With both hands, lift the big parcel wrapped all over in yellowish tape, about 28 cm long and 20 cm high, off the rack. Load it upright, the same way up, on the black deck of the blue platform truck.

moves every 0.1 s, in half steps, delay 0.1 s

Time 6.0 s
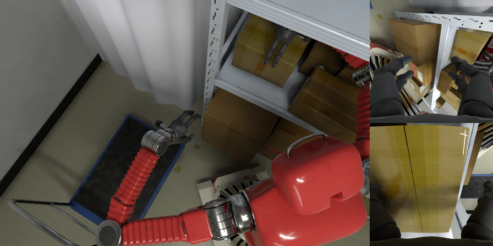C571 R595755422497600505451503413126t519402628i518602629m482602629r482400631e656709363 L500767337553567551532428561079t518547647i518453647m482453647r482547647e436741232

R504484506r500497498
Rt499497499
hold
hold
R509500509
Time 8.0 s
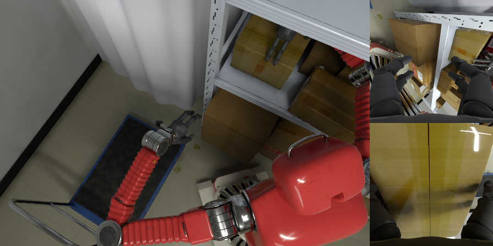C571 R596760423494600500450497413126t519398626i518602629m482602629r482395626e654712363 L500767337553567551532428561079t518547647i518453647m482453647r482547647e436741232

R482512473490498505500r500503502
R487500485496498502500
R494484496502498500500r500504502
R500470504506498498500
R502472502506500498500r500501500
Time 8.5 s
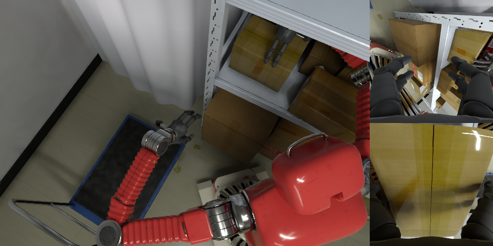C571 R595757423496600504451501413126t519401628i518603628m482602629r482402631e655711363 L500767337553567551532428561079t518547647i518453647m482453647r482547647e436741232

Rt500498499r500497497
Rr500495497
R500498500
Rr500496497
R498504500500504500500
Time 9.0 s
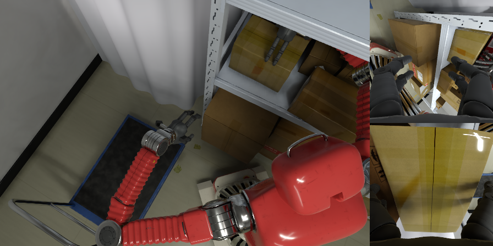C571 R595756423496600504450502413126t519400627i518603628m482602629r482398629e655710363 L500767337553567551532428561079t518547647i518453647m482453647r482547647e436741232

R496512502500508500500
R496524500
R498532498e504510500
R502530498
R504522500
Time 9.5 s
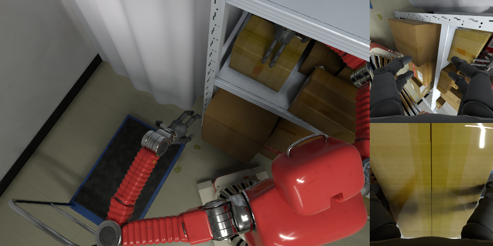C571 R594760423496600505447502415126t519399627i518605626m482604627r482398629e655712363 L500767336553567551532428561079t518547647i518453647m482453647r482547647e436741232

R504522502500494500500i500496503
R506520502498486498500m500497502
R506518502500476498500i500495504
R508518501500466498500i500494505m500497503
R509518491500460498500t499499500i500493505r500502502
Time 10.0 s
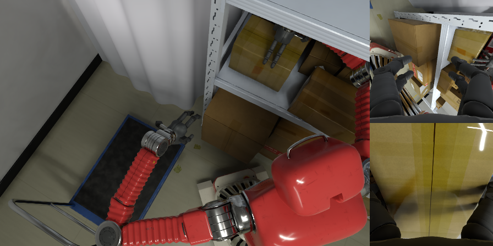C571 R594761423495600504457501410126t519399627i518606625m482603628r482395626e654712363 L499767336553567551532428561079t518547647i518453647m482453647r482547647e436741232

R508516477502456498500i500492506m500497502r500503503
R500516468502452500500i500491507r500506505
R493516460500450500500i500490507r500509507
R489516457502450498500t499502501i500490507r500511509
R489516461502452498500i500489508m500501500r500512510
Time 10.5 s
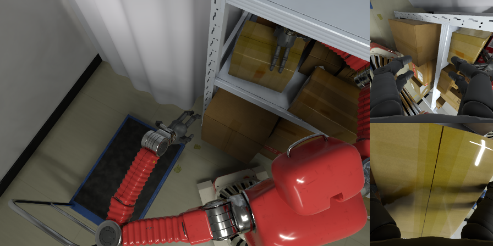C571 R594761416494600502485502401126t519397626i518605626m482600630r482391623e659713362 L500767336553567551532428561079t518547647i518453647m482453647r482547647e436741232

R487516463500452498500t499502501i500489508m500501499r500513510e514504495
R485516463500454500500t499502501i500488508m500501499r500515511e514504495
R481518461500454500500t499503501i500487508r500516511
R477518460500454500500i500487509m500501499r500517512
R471518460500454498500i500486509r500518512
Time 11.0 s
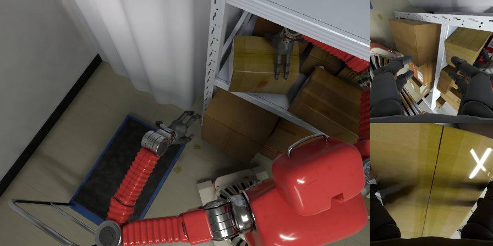C571 R589761408494600501517502401126t519399627i518605626m482601630r482392624e660713362 L500767336553567551532428561079t518547647i518453647m482453647r482547647e436741232

R469518458500456498500m500502499r500518512
R469518460500458500500i500485510
R469518466500464500500i500484510m500501499
R474518472500472498500r500518512
R482516479
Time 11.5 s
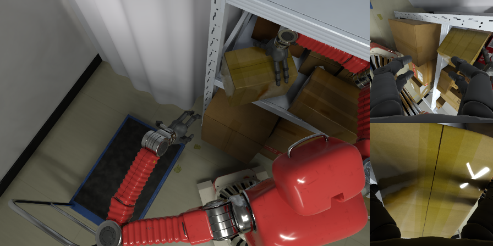C571 R583761401494600499543502410126t518399627i518605626m482602628r482393624e657713363 L500767336553567551532428561079t518547647i518453647m482453647r482547647e436741232

R491508481500502498500i500484510
R497498480500516498500
R499478484500520498500t499501501i500484510e504484498
R501458488500516500500e502472498
R501458490500510500500e500476498
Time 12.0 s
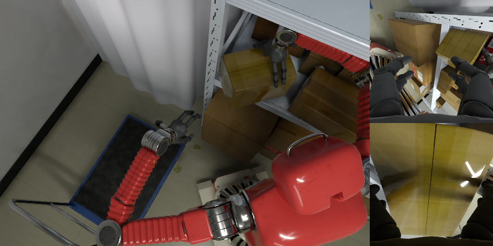C571 R582756398494600499533501406126t518400628i518593634m482602629r482406634e658710362 L500767337553567551532428561079t518547647i518453647m482453647r482547647e436741232

R502470498t501499500i500499501r500499500e496488500
Rt501499499i500510494r500490494
Ri500512493r500489493
Ri500510494r500492495
hold
